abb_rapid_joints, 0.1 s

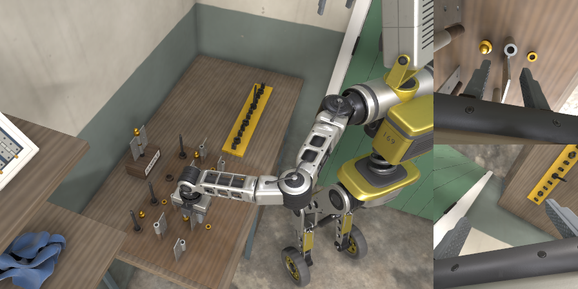R joints 151 -1 -125 60 -24 101 -133, 404 -5 477, 0 0 -100, 0 100 0, 110. L joints 96 130 -104 80 -92 79 -94, 48 690 76, 0 0 -100, -72 -70 0, 44. Torso joints 426. Base. Camera -488 846 1082, 59 -26 -76, -40 -92 0
T_ROB_R: MoveAbsJ [150.8,-0.8,-125.2,59.7,-23.6,100.8,-133.5], vmax, fine, tool0;
T_ROB_R: g_MoveTo 110.0;
T_ROB_L: MoveAbsJ [95.5,129.6,-104.4,80.4,-92.0,79.5,-94.4], vmax, fine, tool0;
T_ROB_L: g_MoveTo 44.2;
Set_torso [426.0];
Set_base [0.0,0.0,0.0];

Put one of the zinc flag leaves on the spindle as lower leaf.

T_ROB_L: MoveAbsJ [95.5,129.7,-104.4,80.6,-92.0,79.4,-94.3], vmax, fine, tool0;
T_ROB_L: g_MoveTo 5.3;
